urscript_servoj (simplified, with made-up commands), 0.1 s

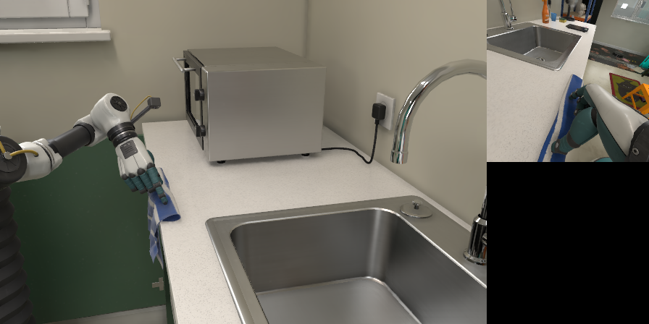R joints -15 31 112 -12 -111 146, 267 -502 923, 31 -32 -90, -71 -70 0, 66, tips 14 -9 123, 16 100 125, 6 43 74, -10 41 66, -22 39 60. Torso joints 444. Camera -503 -1185 1377, 80 48 -35, 51 -86 0
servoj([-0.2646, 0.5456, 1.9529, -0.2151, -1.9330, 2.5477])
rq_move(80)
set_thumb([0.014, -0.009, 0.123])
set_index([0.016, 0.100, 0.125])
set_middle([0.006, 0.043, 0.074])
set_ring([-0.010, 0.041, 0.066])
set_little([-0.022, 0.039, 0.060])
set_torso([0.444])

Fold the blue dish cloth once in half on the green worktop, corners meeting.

servoj([-0.2669, 0.5469, 1.9501, -0.2016, -1.9240, 2.5536])
rq_move(122)
set_thumb([0.014, -0.008, 0.123])
set_index([0.015, 0.094, 0.126])
set_ring([-0.010, 0.041, 0.065])
set_little([-0.021, 0.039, 0.059])
